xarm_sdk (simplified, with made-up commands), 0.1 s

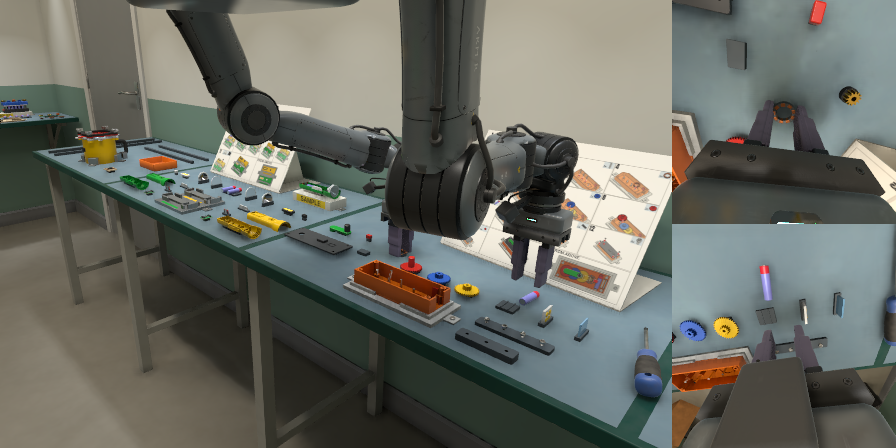R 415 -221 882, 0 0 -100, 0 -100 0, 30. L 484 106 815, 0 0 -100, 100 -1 0, 31. Base. Camera -362 -514 1245, 67 66 -34, 70 -71 0
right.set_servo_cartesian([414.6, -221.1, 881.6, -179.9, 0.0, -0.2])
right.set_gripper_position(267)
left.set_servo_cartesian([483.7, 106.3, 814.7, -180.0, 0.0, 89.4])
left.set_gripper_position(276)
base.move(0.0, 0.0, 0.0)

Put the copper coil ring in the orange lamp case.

left.set_servo_cartesian([484.0, 105.4, 819.7, -180.0, 0.0, 89.4])
left.set_gripper_position(182)
